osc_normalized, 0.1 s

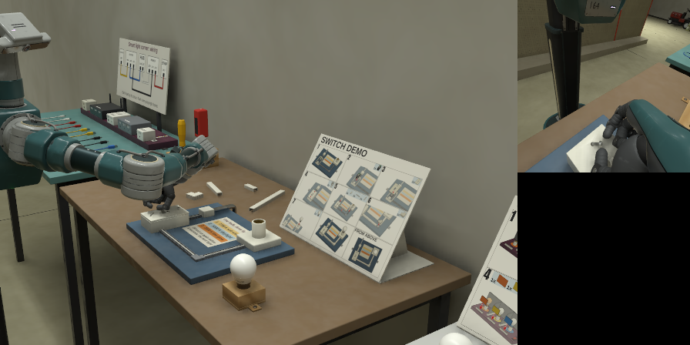R 369 -206 50, -38 -20 -90, -48 87 1, 6, tips 18 32 106, 18 62 108, 6 43 74, -10 40 66, -22 39 59. Base. Camera -221 -1760 688, 49 81 -31, 85 -52 -1

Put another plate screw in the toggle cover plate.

[-0.009, 0.004, -0.016, -0.007, -0.009, 0.015, 0.88, 0.000, 0.000, 0.000, 0.000, 0.000, 0.000, 0.000, 0.000, 0.000, 0.000, 0.000, 0.000, 0.000, 0.000, 0.000, 0.000, 0.000, 0.000]
